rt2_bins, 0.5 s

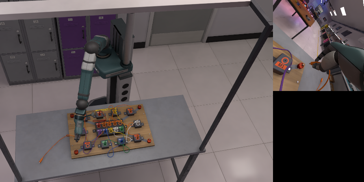R 467 578 138, 32 15 -94, 36 89 27, 2, tips 15 33 125, 16 56 125, 7 45 64. Base. Camera 693 1546 1846, -35 -54 -77, -89 44 10

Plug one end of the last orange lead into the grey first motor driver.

0 84 141 111 92 103 183 255 129 128 128 128 129 128 128 128 128 128 128 128
